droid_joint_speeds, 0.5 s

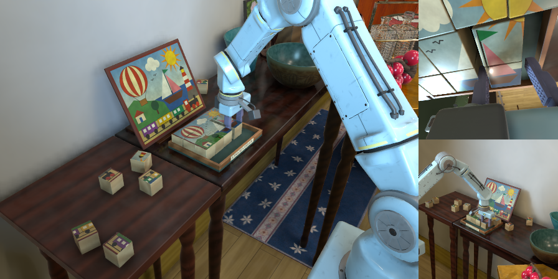R joints 25 43 -1 96 -12 48 -37, 553 -230 39, -1 0 -100, -2 -100 0, 48. Torso joints 540. Base. Camera 104 513 595, 47 -68 -57, -82 -58 1

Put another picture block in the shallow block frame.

[-0.01, -0.13, -0.01, -0.04, -0.06, 0.21, -0.04, 0.33, 0.000, 0.000, 0.000, 0.000]
